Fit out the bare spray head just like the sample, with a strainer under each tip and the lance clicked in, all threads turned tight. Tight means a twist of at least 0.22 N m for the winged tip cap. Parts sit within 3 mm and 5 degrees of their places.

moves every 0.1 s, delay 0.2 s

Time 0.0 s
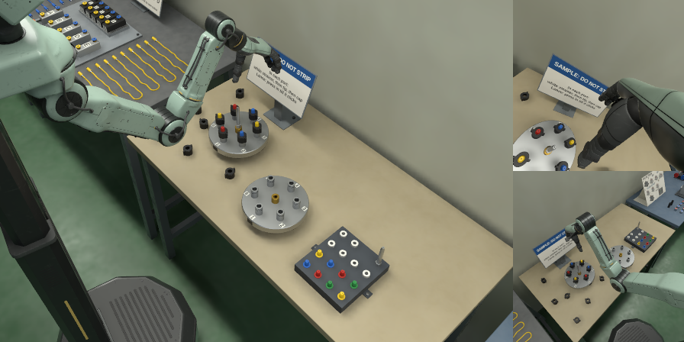C548 R504777606500600500587500549115t519487648i527625649m505626650r484626645e436783548

hold
Rm500498500
Ri497500500m500477498r500488501
Ri495500500m501448482r500451492
Ri493500499m502436455r502430465
Rm502453450r503440438
Rm502480464r504472445
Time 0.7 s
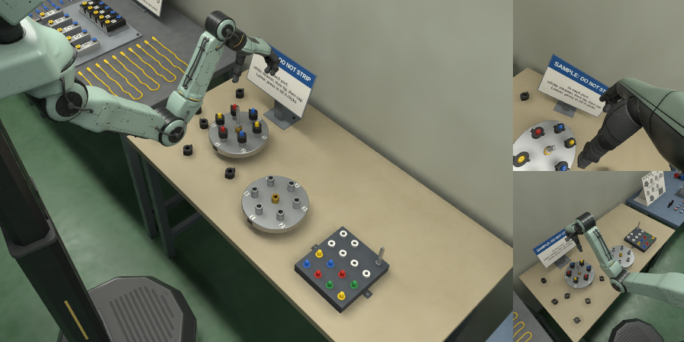C548 R504777606500600500587500549099t519487648i524624649m506586640r483592643e436783548

hold
Rm500498492r500500491
Ri500501500m500500494
R502501497t500503501i500497500m500500496
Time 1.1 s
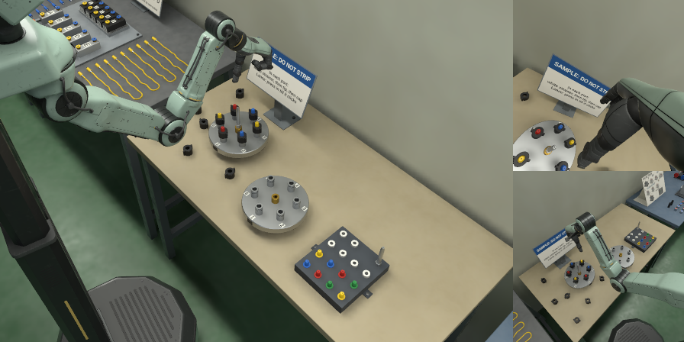C548 R504777606500600500587500549081t520487647i520621650m508553595r487548581e436783548

R504502492t500507501i500494500
R508504484500501500500t500510501i500491500
R514507474500502500500t500511500i500490500
R519510465500503500500t500510500i500490500
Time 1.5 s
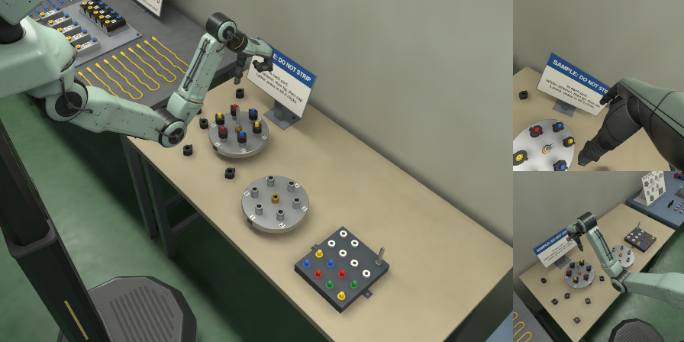C548 R505778603500600500587500549073t520492649i520616650m508553590r487548580e436783547

R522513458500503500500t500510500i500489498
R523514455500503500500t500510500i500489492
R523514455500504500500t500510495i501490486
R523515456500504500500t500511488i501491483
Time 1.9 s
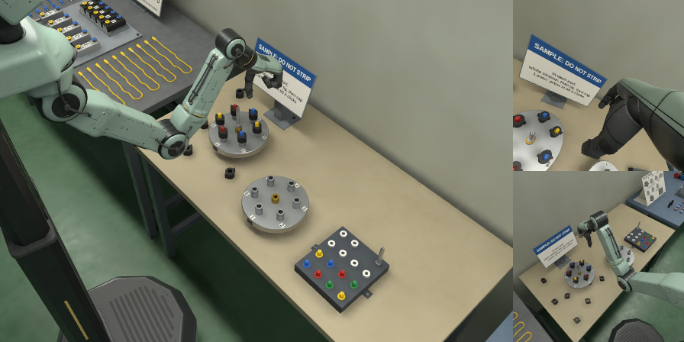C548 R513783587500600500589500546053t520505649i520601649m508553590r487548580e438787538

R523515456500504499500t501510484i502492488
R524516455500505499500t501507487i501491495
R524517456500505500500t502507491i501496499
R523518456500505500500t501508495i500496500
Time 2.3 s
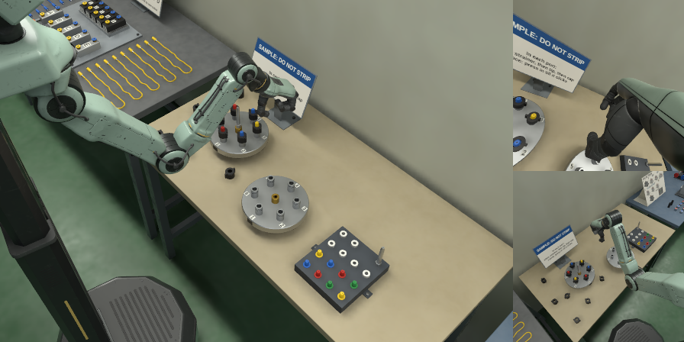C548 R523790567501600501592499540032t521519635i522588631m508553590r487548580e439790526

R523517456500505499500t500507498i500499499
R523518456499505499500t500503501i501494498m500500498r500500498
R522519457499505499500t500496500i500498500m500499500r500500499
R522520457500505500500t501498499m500500501
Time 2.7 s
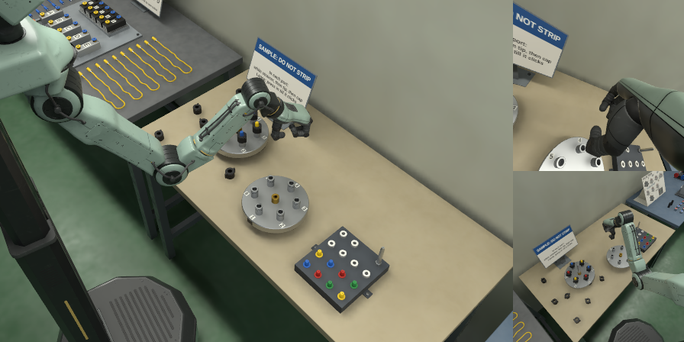C548 R533798547501600501594499533021t522528629i523584630m508553590r487548580e439792516

R522520457500505500500t501503499m500500501r500500501
R522521458500505499500
R522522458500505499500t500504500
R522523458499505499500t500506498i501492498m500500498r500500498
